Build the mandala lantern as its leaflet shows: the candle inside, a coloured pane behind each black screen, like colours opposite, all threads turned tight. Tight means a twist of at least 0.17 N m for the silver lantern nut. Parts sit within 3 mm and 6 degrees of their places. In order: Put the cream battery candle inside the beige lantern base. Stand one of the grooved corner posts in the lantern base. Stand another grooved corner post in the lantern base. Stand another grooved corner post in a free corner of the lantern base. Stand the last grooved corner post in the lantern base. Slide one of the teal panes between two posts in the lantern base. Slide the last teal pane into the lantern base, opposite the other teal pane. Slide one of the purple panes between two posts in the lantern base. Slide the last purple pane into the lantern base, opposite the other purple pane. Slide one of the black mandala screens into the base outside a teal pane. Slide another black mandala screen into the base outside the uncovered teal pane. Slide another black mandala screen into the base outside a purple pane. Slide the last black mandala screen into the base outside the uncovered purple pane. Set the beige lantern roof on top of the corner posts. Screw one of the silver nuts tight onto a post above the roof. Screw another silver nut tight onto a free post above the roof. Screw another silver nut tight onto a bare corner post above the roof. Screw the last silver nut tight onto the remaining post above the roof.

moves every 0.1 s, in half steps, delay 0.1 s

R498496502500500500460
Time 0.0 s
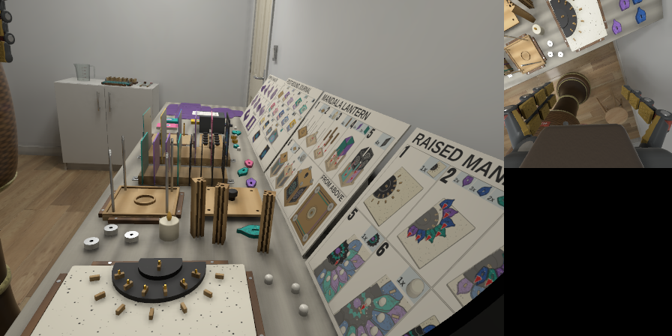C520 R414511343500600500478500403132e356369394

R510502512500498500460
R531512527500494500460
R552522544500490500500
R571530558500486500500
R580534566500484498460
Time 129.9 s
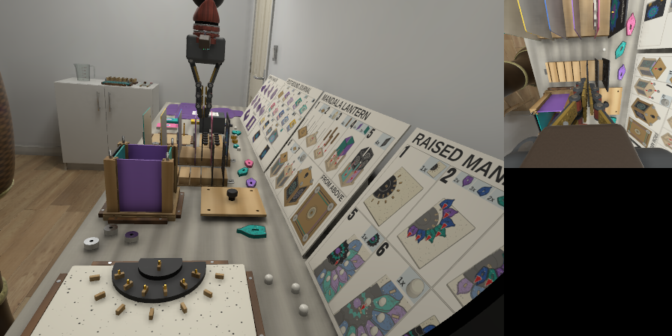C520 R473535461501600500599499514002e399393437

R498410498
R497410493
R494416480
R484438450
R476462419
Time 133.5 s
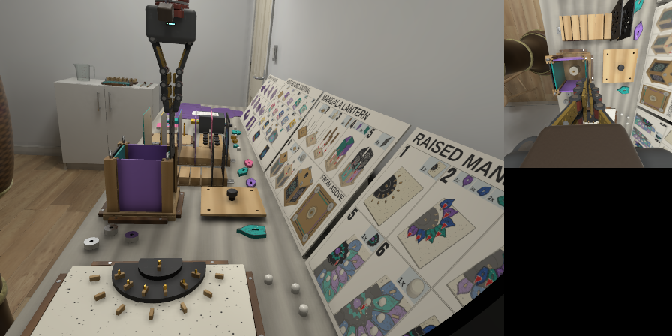C520 R463533420501600500599499514002e392386417

R498558500
R496556499
R496550499
R497540497
R497528497
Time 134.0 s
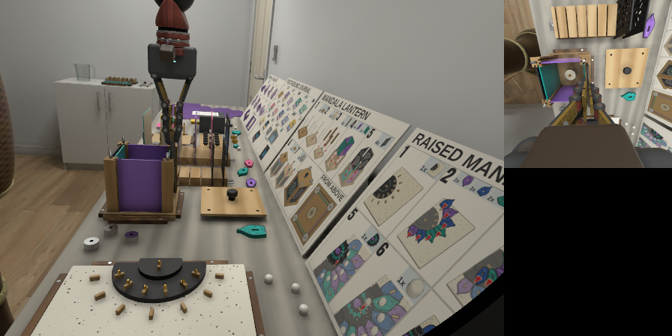C520 R463549420501600500599499514002e400395417

R498516498
R496508499
R496500499
hold
hold
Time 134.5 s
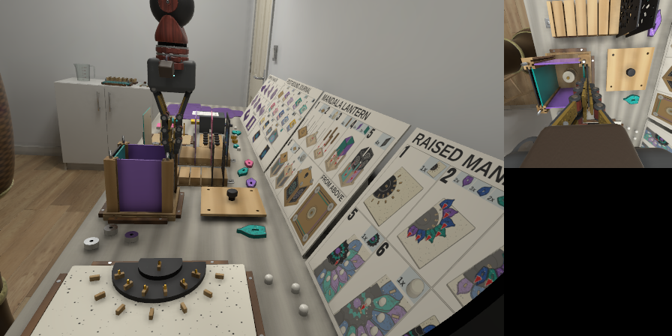C520 R463553420501600500599499514002e401397417

R498496498500500500510
R498496498500500500507
hold
hold
hold
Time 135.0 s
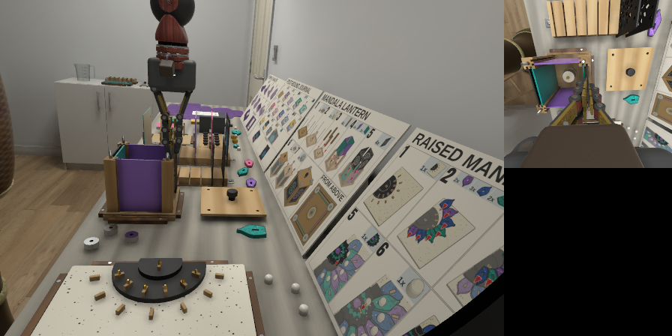C520 R463552420501600500599499514008e401397417

hold
hold
hold
R496472499
R498444502500500500503
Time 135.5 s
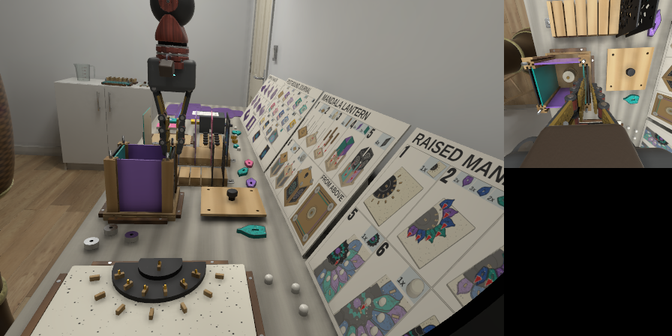C520 R463551420501600500599499514013e400395417

R506426518
R516428540
R528454569
R538482590
R542498599
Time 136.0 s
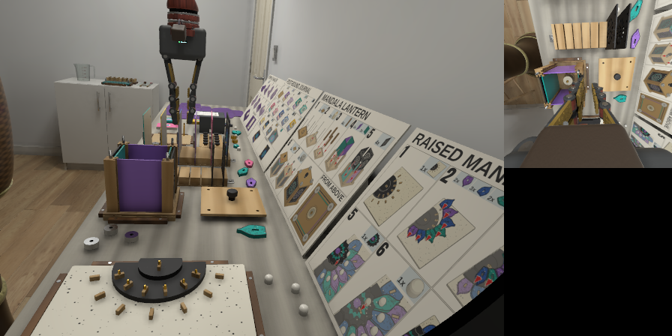C520 R469537434501600500599499514016e397390424

R542498599
R538500598502500500500
R535506593
R526532569502500500500
R515558542
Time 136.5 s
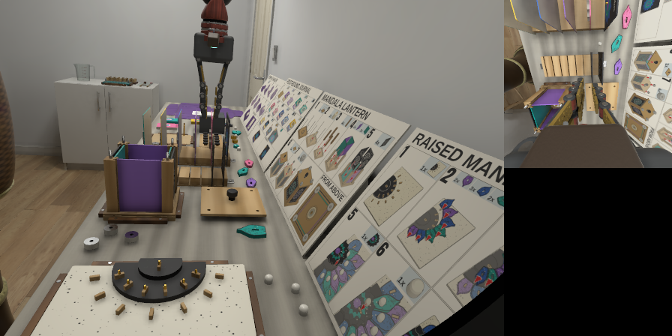C520 R479541460500600499599500514016e405400438

R508558518
R502542502
R495520497
R495502497
hold
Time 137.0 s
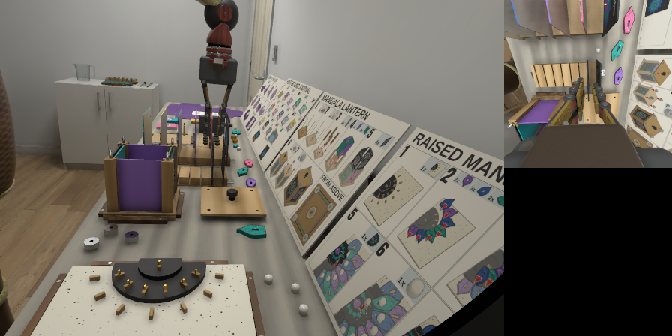C520 R481551462500600500599500514016e409407440

hold
R498514498
R498528498
R498530498
R498520500
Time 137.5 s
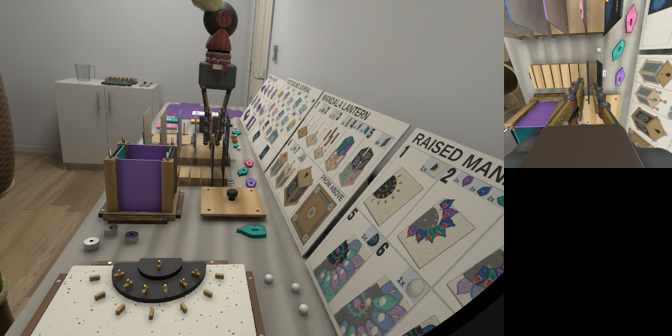C520 R481556462500600500599500514016e411410440

R496508499
hold
R497496497
R497498497500502500484
hold
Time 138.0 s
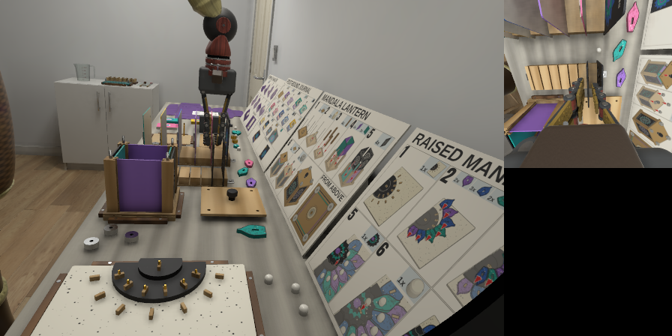C520 R481558462500600500599500514016e411411441

hold
hold
hold
hold
hold
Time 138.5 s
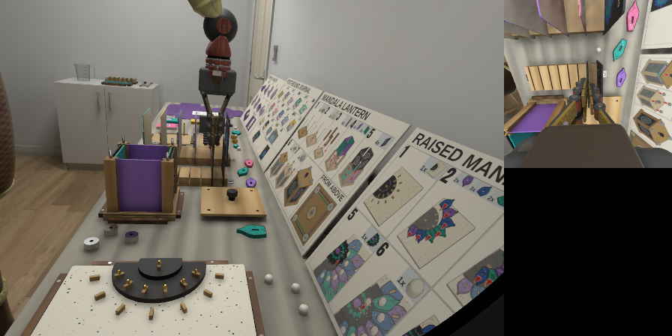C520 R481558462500600500599500513002e411411441

hold
hold
hold
hold
hold
R498474500
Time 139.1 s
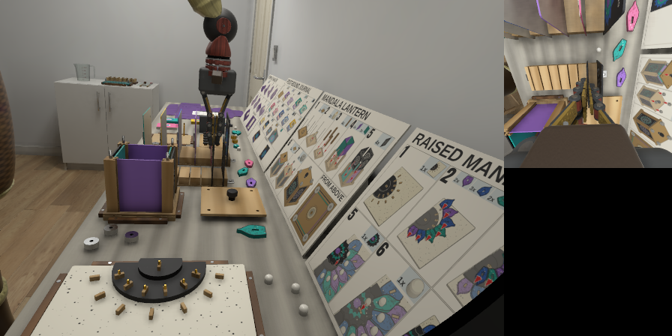C520 R481558462500600500599500513002e411411441

R498452500
R498428498
R497414497
R497408497
R498408500
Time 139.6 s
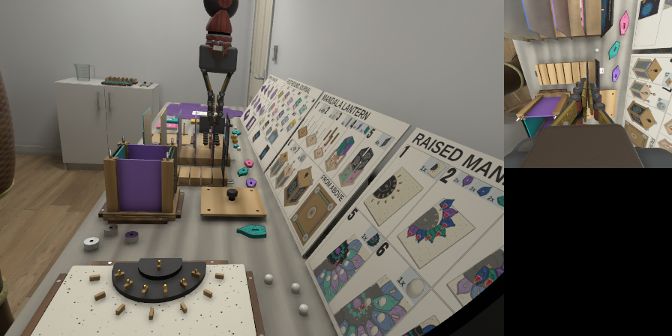C520 R481539462500600500599500513002e404400439

R498410500
R498410498
R496410491500504500500
R488414479500514500500
R470438451500536502500
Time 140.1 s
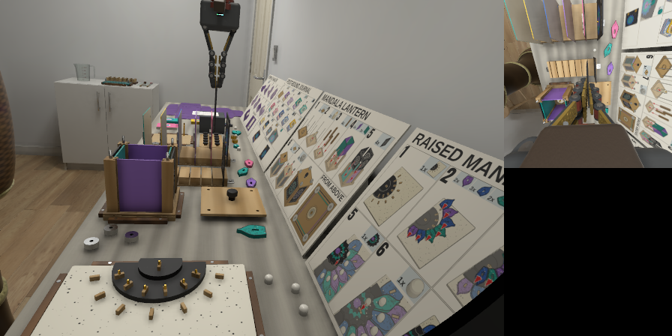C520 R480516460501600500600499508002e395387435

R457464423500556500500
R450486409500566500500
R449494405500570502500
R450498408500570502500
R450498408498570502500
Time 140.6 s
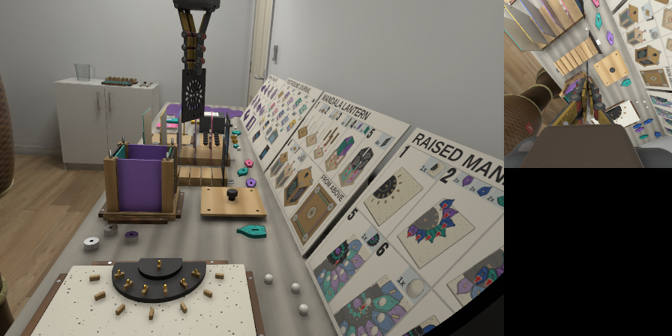C520 R468511437501600501586500450002e384378423

R448498407498570502500
R448496407498570500500
R446496407498572500500
R448500407500568502500
R458522421500556502500
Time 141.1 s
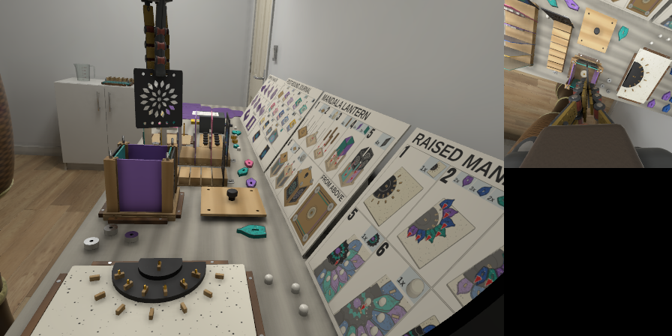C520 R454512411501600501536501407002e375372413

R468544440498542502500
R482546468498524500500
R492536488
R494522499498502500500
R496508501
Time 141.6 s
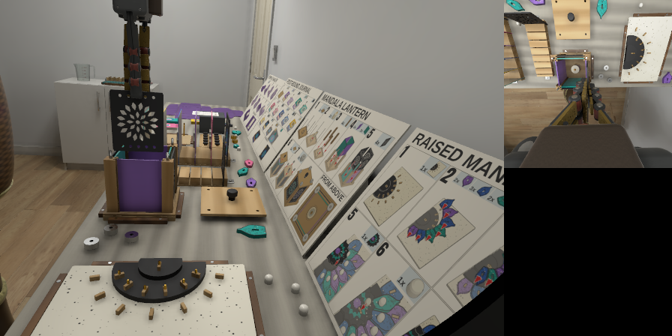C520 R450523403501600500516500401002e378376409

R498500500500502500500
Re515498497
hold
hold
hold
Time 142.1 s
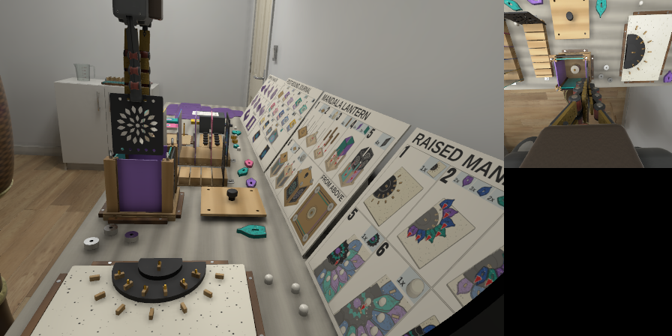C520 R450523403500600500515500401002e379376409

R496496499
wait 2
R499502496
R499506496
R498508498
R498506500
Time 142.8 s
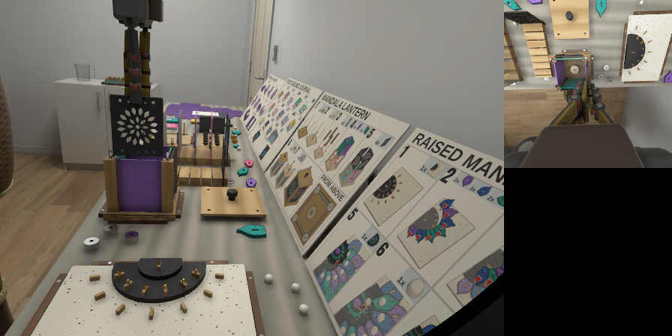C520 R450524403500600500515500401002e380376409

R498504500
R497502497
R497504497
R497504497
R498500500
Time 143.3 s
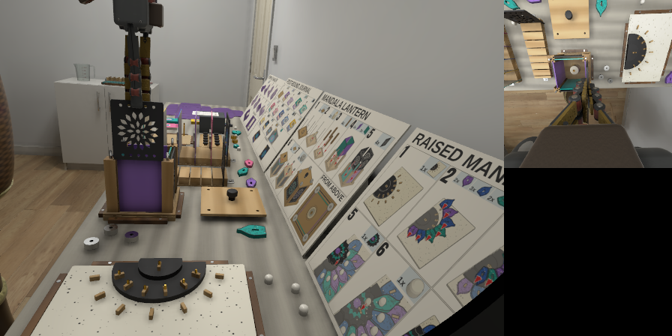C520 R450526403500600500515500401002e381377409

hold
hold
hold
R497518497
R497540497
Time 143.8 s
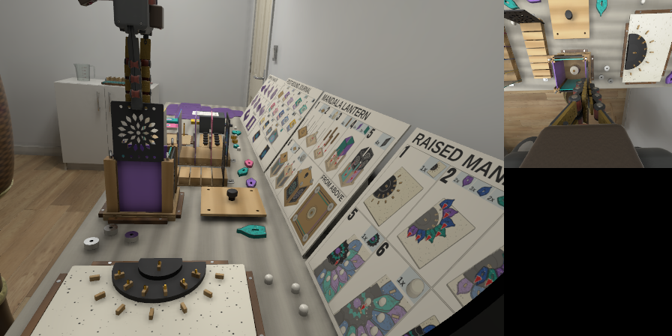C520 R450527403501600500515500401002e382378409

R498552498
R500556498
R496558499
R496556499
R496548499
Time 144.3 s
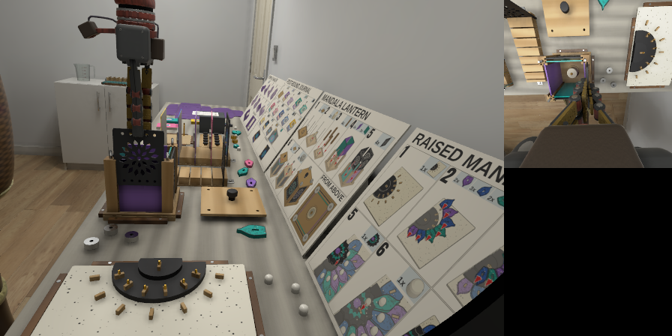C520 R450543403500600500515500401002e392387408

R496540499
R498528500
R498518500
R496508499
hold
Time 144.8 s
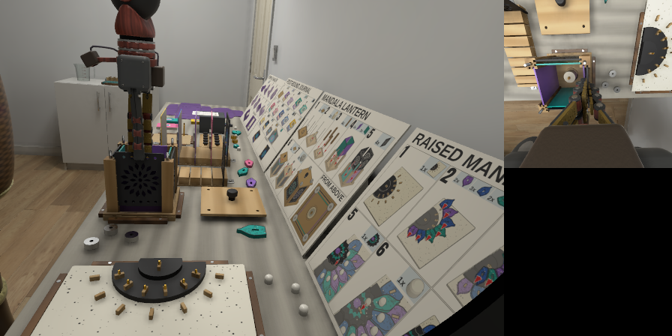C520 R450552403500600500515500401002e396392408

hold
R497496497500500500510
R498496498500500500507
hold
hold
R496498499
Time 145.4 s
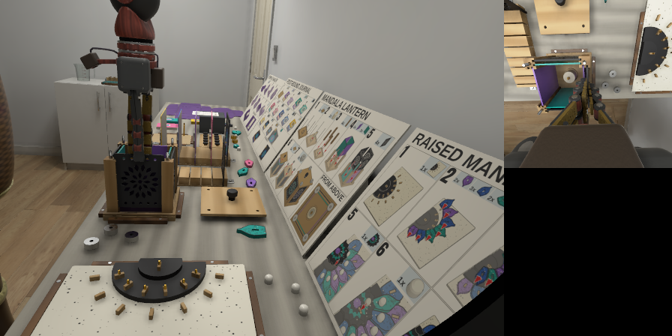C520 R450552403500600500515500401004e396393408

hold
hold
hold
R498470498
R500444500500498498503
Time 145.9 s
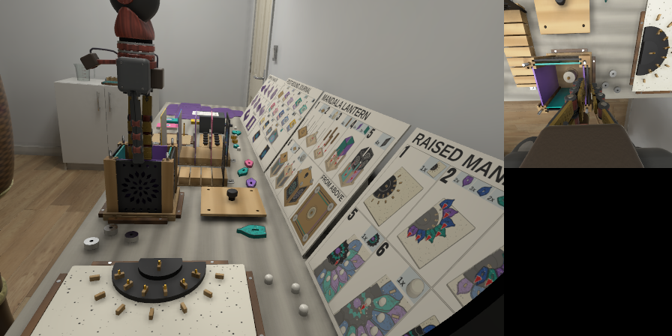C520 R450552403500600500515500401013e395391408

R509426516500486498500
R521428537500472500500
R539454564500452502500
R553484585500436502500
R560498593502430502500
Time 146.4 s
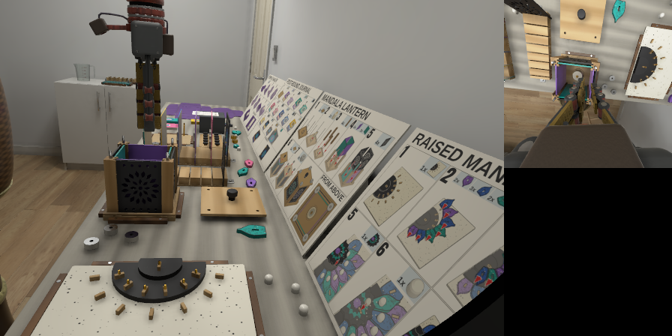C520 R457537414501600500542500409016e392386415

R560496593502430500500
R556496590502430498500
R552496591502430498500
R554494591502430498500
R556496592502430498500
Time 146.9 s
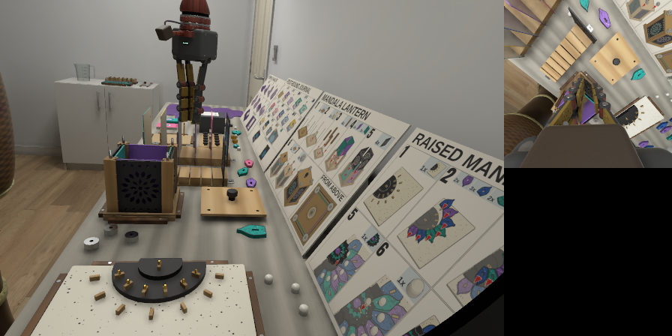C520 R472537437500600500586500449016e399392426

R558500590502432498500
R553508585500436498500
R539532564500450498500
R524556540502468498500
R507558516502484498500
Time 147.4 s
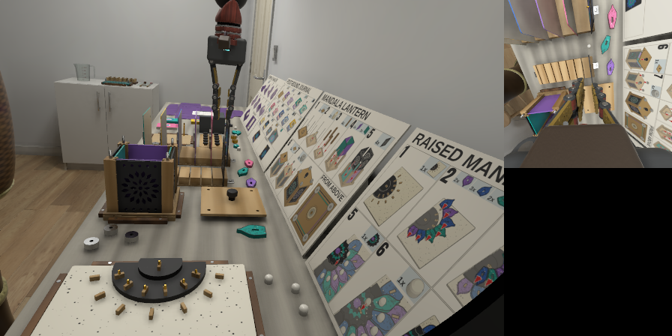C520 R487543462499600499600501509016e410407440

R500542502
R497520495
hold
hold
hold
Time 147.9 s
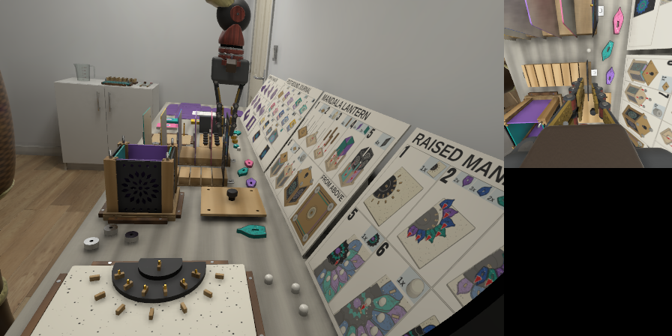C520 R488551463500600500599500514016e412411440

R498512500
R498528500
R497532497
R498522498
R497508497
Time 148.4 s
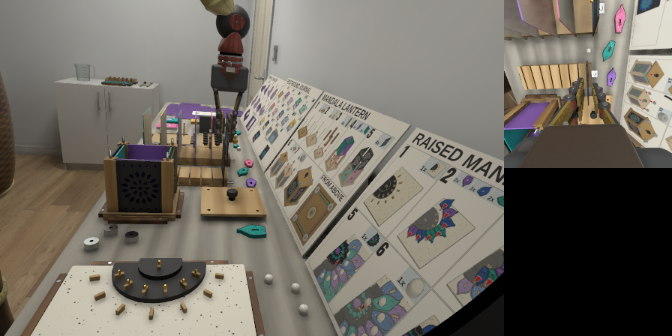C520 R488557463500600500599500513016e414415441

hold
hold
R496496499500500500484
R498498500
hold
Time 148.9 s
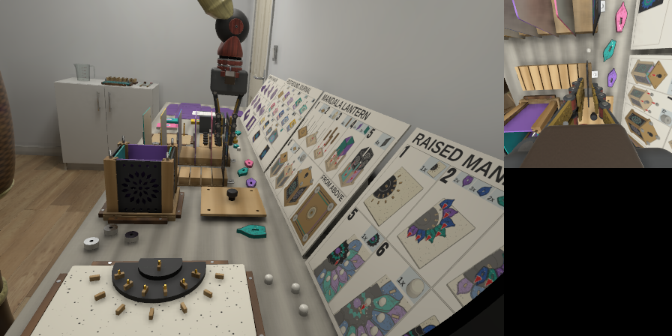C520 R488558463500600500599500513016e414415441

hold
hold
hold
hold
hold
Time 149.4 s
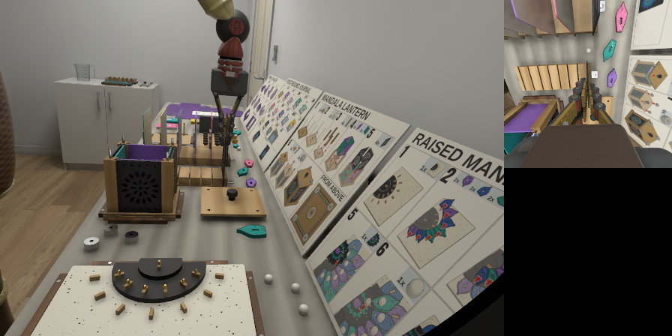C520 R488558463500600500599500513002e414415441

hold
hold
hold
hold
R497476497
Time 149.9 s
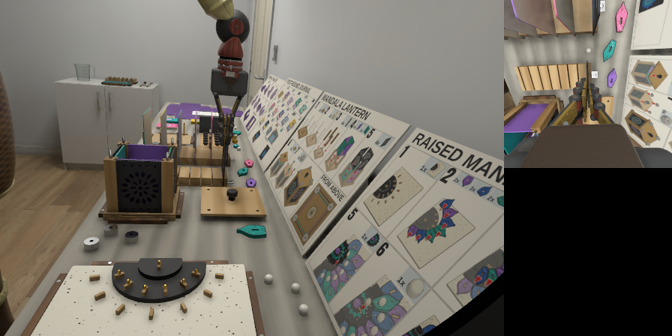C520 R488558463500600500599500513002e414415441

R497452497
R497428497
R496416499
R498408500
R496410499
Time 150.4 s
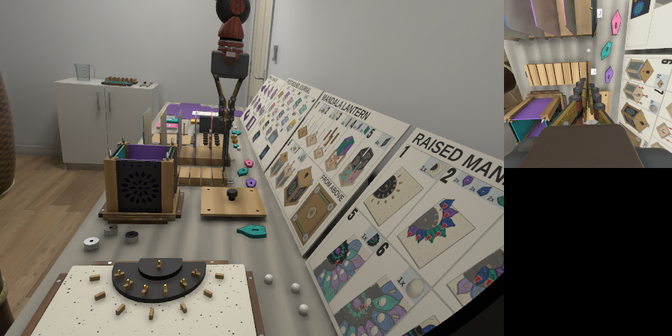C520 R488542463501600500599499513002e408404439

R498412498
R498410498
R493408494500506500500
R484414488500514500500
R465436474500534502500
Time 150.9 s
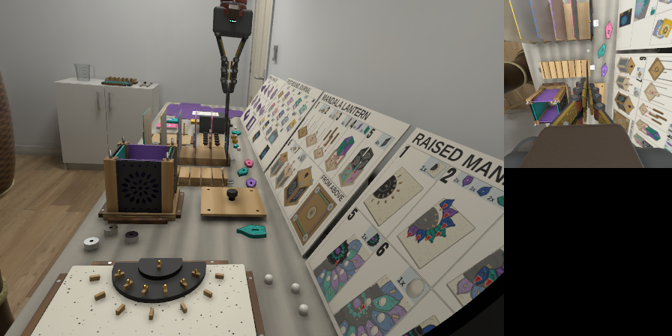C520 R488520463501600500599499511002e401393437

R443462459500556502500
R432484453500568500500
R431492450500570500500
R431496450500570502500
R430498452500570502500
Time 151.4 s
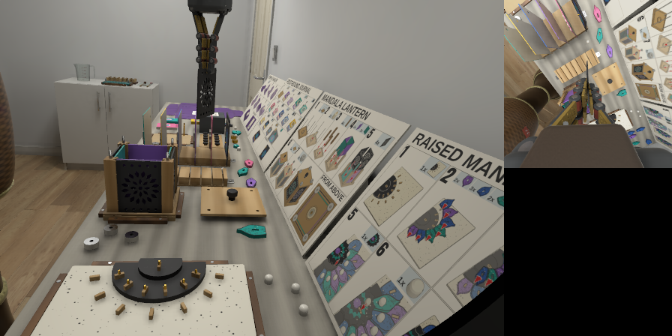C520 R472511451501600501590499456002e386379429

R432498453500570500500
R431496450500570500500
R431496450498570502500
R433500451498568502500
R441522459500560502500
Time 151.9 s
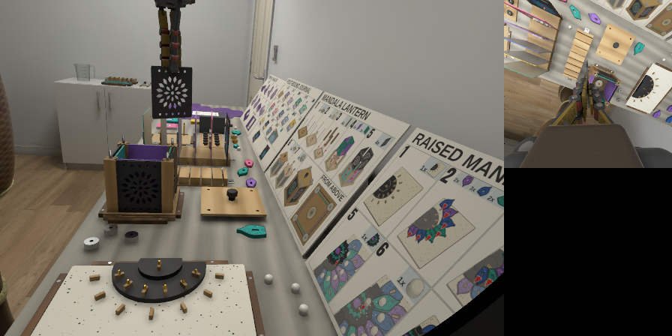C520 R454512438501600500543499410002e374372423

R452542467500546502500
R472548480500524502500
R491536494
R496522499500502500500
R496508499498504498500
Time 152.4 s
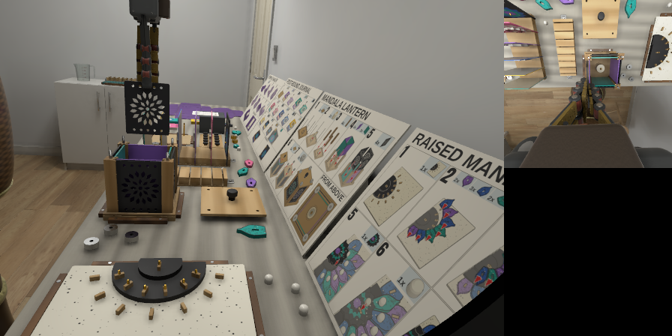C520 R446522433500600500516500401002e376375422

hold
hold
hold
hold
hold
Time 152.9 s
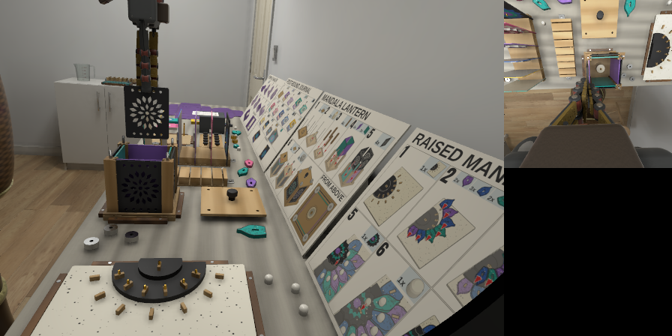C520 R446523433501600499514499401002e376375422

hold
R498502500
R498506502
R498508502
R498506500
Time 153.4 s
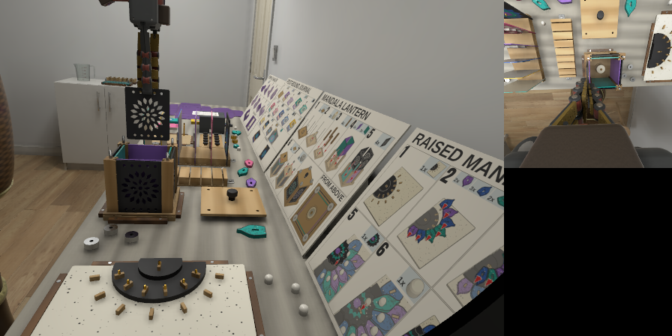C520 R446524433501600499514499401002e377376423

R497504497
R497504497
R497504497
R496504499
hold
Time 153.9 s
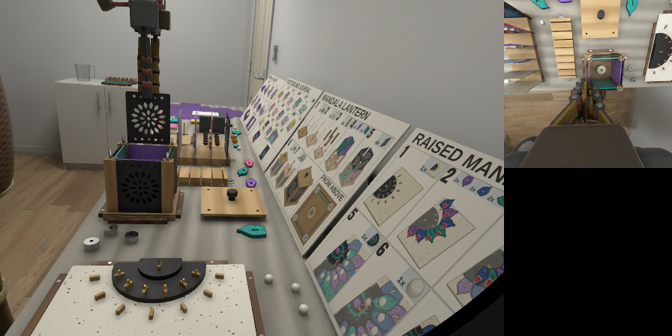C520 R446526433501600499514499401002e378377423

hold
hold
R497516497
R497538497
R498554498
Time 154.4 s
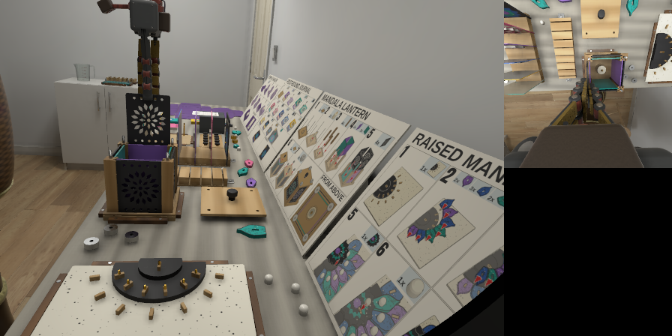C520 R446530433501600499514499401002e381379423

R500556498
R498558500
R496556499
R496550499
R497540497
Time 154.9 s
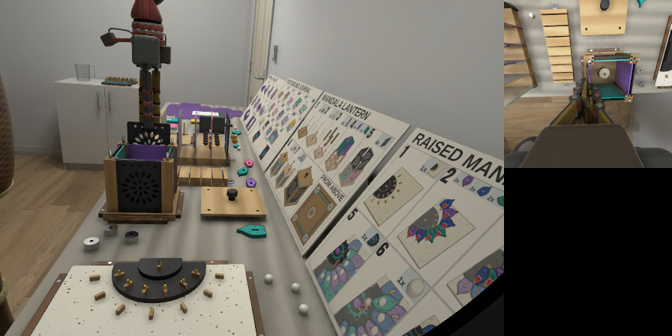C520 R446546433500600499514499401002e391389425

R497528497
R498518500
hold
Re516504499
R497496497
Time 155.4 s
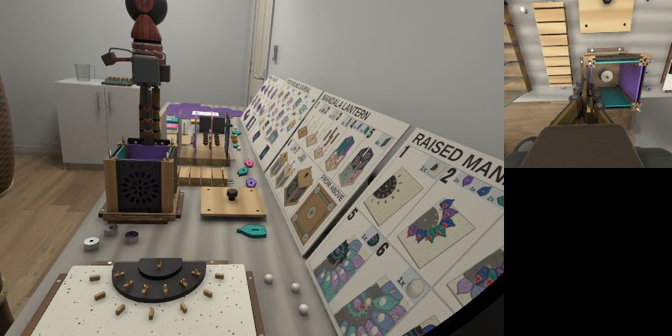C520 R446553433501600499514499401002e394392425

hold
R497496497502500500510
R498496500502500500507
hold
hold
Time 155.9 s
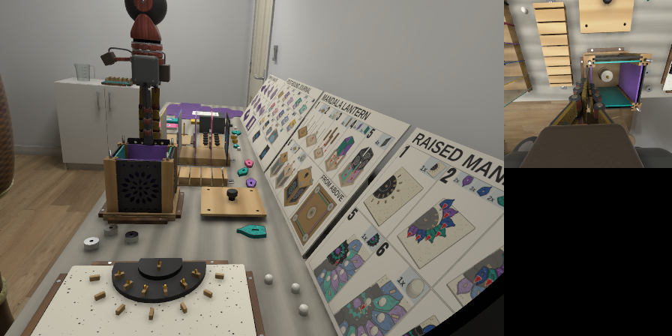C520 R446552433501600500514500401006e394392425

hold
hold
hold
hold
R497474497
R498450498500500500529
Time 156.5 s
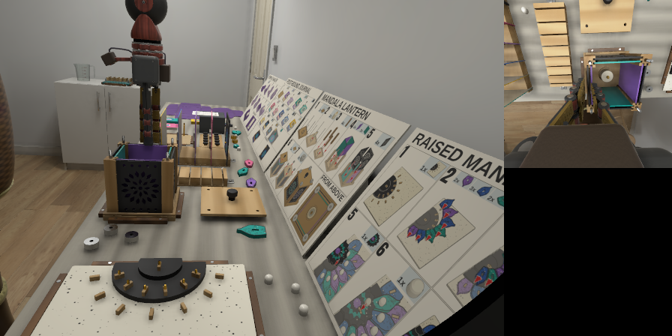C520 R446552433501600500514500401013e394392425

R513430497
R532430493
R564450489
R587478486
R600494483
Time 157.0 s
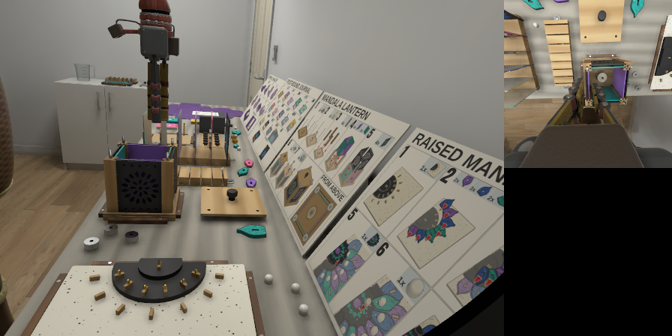C520 R453538432501600500515500401019e390385423

R602498483500502500500
R598498484
R596496484
R594498483
R587510484
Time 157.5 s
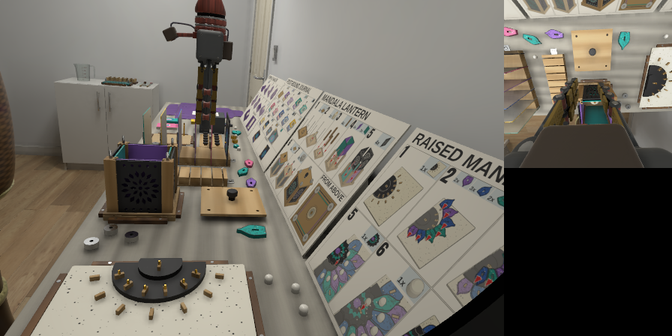C520 R484538427499600500514500401042e407399421

R564538487
R537564491500500498500
R513578497
R500578500
R494578501
